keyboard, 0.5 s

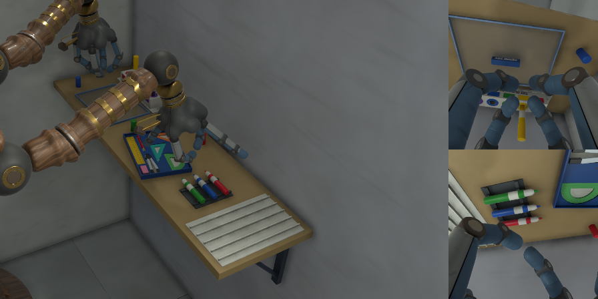R 22 886 1241, 35 92 15, 34 -27 90, 10, tips 0 -15 163, 146 0 158, 0 15 163, -141 0 162. L -295 891 1659, 17 97 16, -98 17 -1, 27, tips 0 25 176, 22 0 175, 0 -22 175, -22 0 175. Camera 1770, 6 57 82, 99 -11 0

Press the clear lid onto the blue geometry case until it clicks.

R> d47 r35 s103 i3 l11 ring 2 0 2 L> d24 f42 s15 k6 e5 j8 z10 thumb 0 3 2 index 6 0 3 middle 0 -6 3 ring -6 0 3
